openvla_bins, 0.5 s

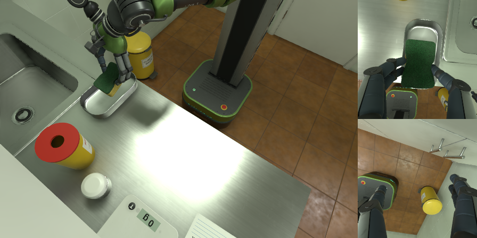R -313 -321 864, -8 47 88, -97 -23 4, 126, tips 0 -75 146, 12 74 147, -12 74 147. L -205 -139 582, -22 67 71, -82 -52 23, 47, tips 0 33 146, 12 -31 147, -12 -31 147. Camera 1467, 3 -44 -90

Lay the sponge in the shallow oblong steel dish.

128 128 128 128 128 128 255 128 128 128 128 128 128 128 128 128 126 126 129 129 127 128 64 128 128 128 128 128 128 128 128 128
